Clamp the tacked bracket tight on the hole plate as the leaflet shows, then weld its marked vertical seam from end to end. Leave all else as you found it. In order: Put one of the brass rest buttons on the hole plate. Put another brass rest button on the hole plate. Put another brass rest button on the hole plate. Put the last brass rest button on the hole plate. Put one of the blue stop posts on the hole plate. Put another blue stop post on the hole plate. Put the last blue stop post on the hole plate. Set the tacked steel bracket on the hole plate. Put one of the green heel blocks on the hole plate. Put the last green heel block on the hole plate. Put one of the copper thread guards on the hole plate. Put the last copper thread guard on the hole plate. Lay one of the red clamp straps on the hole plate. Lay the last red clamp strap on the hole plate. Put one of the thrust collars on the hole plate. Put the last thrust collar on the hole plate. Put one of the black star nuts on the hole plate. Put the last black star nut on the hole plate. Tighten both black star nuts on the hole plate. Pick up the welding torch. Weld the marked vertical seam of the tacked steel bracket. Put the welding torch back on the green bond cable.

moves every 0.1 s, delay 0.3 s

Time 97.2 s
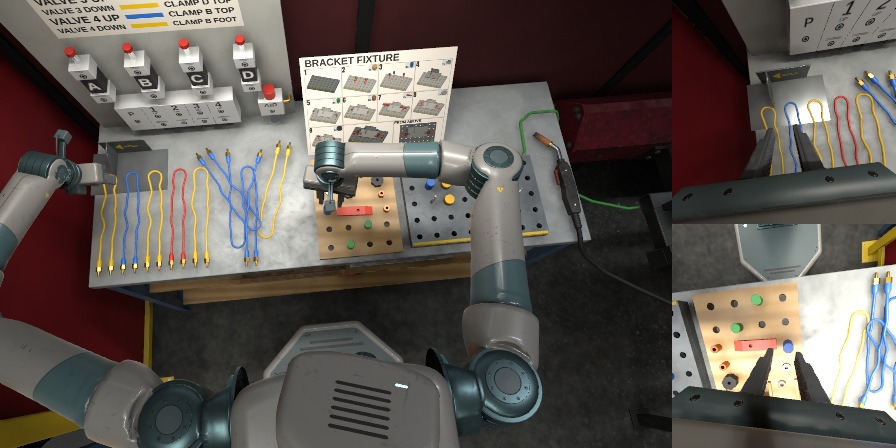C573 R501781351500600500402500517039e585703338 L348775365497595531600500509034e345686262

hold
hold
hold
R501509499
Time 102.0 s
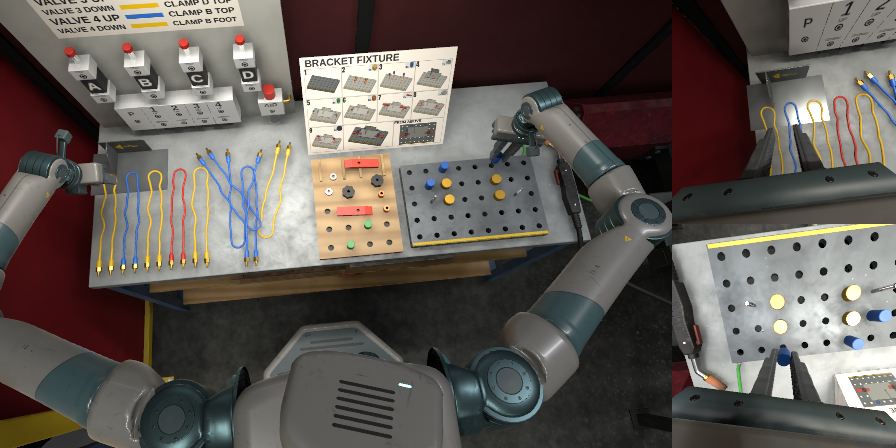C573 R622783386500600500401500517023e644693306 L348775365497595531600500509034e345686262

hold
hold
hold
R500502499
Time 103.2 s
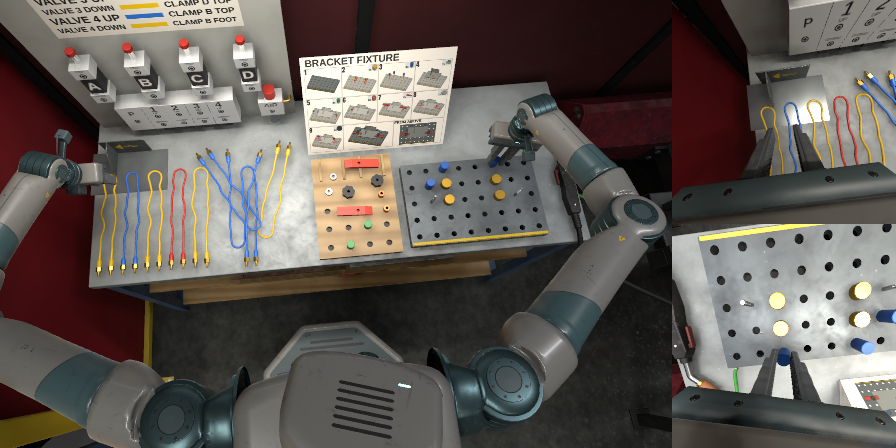C573 R622789385500600500401500517023e643696306 L348775365497595531600500509034e345686262

R500501499
R500505499
R500507499
R500507500
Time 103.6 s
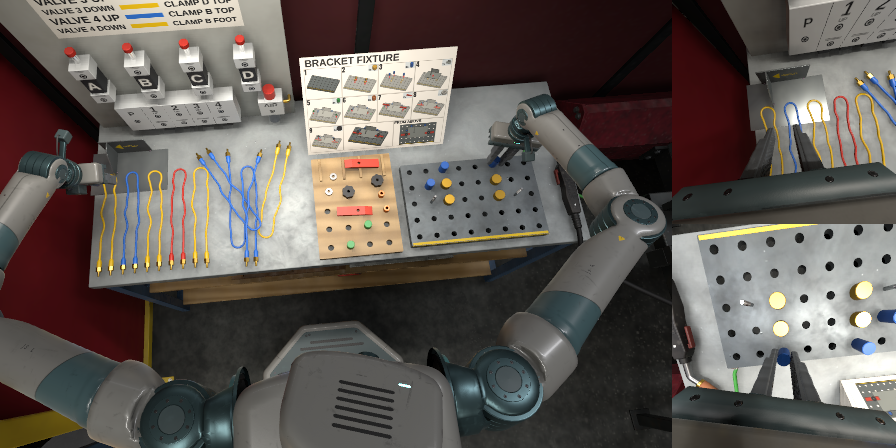C573 R623789385500600500401500517023e643696306 L348775365497595531600500509034e345686262

R500504500
hold
R500501499
hold
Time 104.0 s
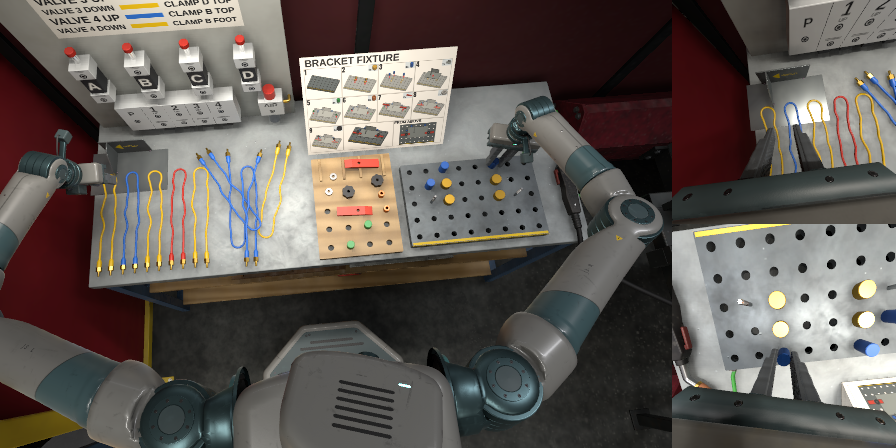C573 R623791385500600500401500517023e642697307 L348775365497595531600500509034e345686262

hold
R500502499500500500514 L496502510e506500516
R500500499500500500510 L491505521
R500490499 L485509535
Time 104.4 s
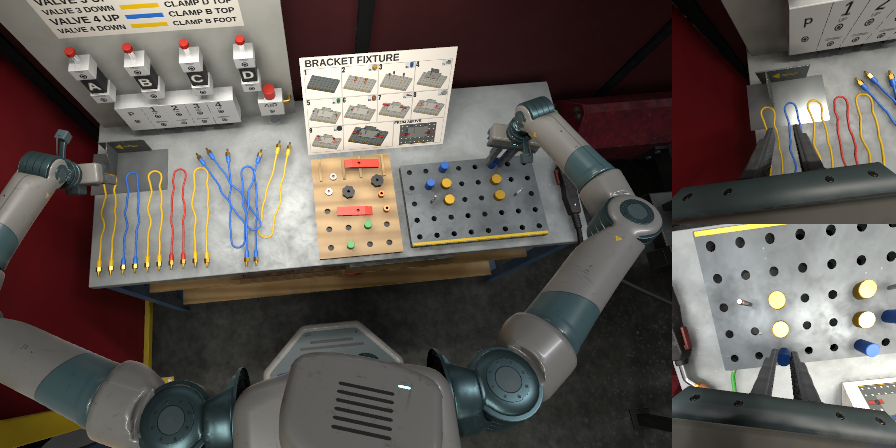C573 R623791385500600500401500517023e642697307 L348775365497595531600500509034e345686262

R501477499 L481512543
R501470499 L482516543
R500471499 L485520537
R500480498 L489527528
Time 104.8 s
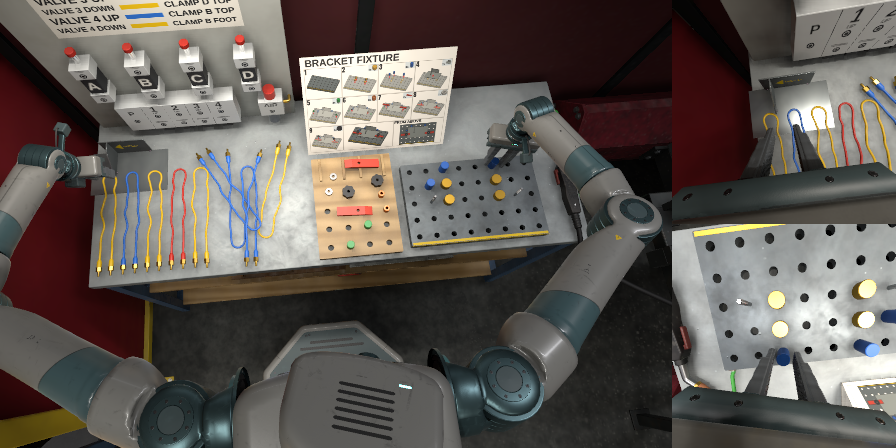C573 R622791386500600500401500517033e642697307 L345777372498595531600500509034e347686268

L493534522
L496539517
L498540513
L499534511
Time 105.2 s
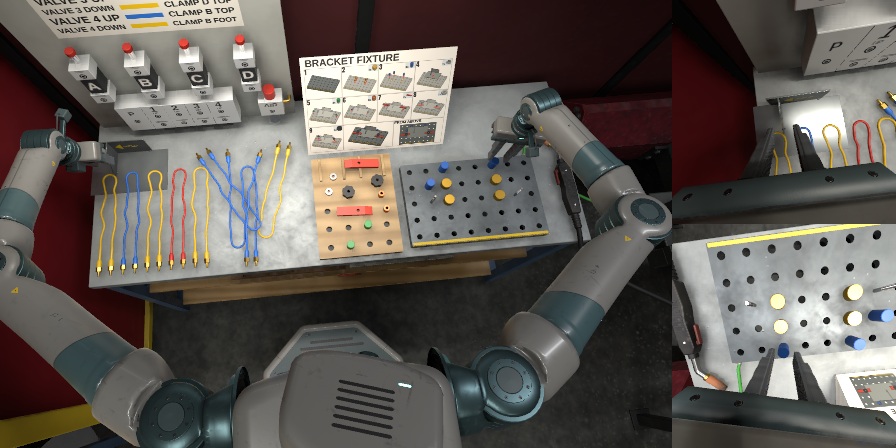C573 R622783386500600500401500517033e644693306 L340784384498595531600499509034e355692282

L500527507
L500516504
R500498499
hold
